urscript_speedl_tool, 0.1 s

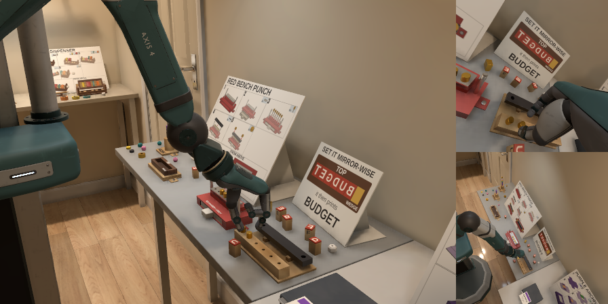R 31 417 767, 0 100 0, 99 0 12, 11, tips 15 28 125, 16 66 125, 6 44 74. Base. Camera 474, -1 32 95, 100 3 0

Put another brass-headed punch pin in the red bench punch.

speedl(in_tool([0.000, 0.001, 0.041, 0.00, 0.00, 0.00]), a=5)
rq_move(225)
set_thumb([0.000, 0.000, 0.000])
set_index([0.000, 0.000, 0.000])
set_middle([0.000, 0.000, 0.000])
set_base([0.000, 0.000, 0.00])
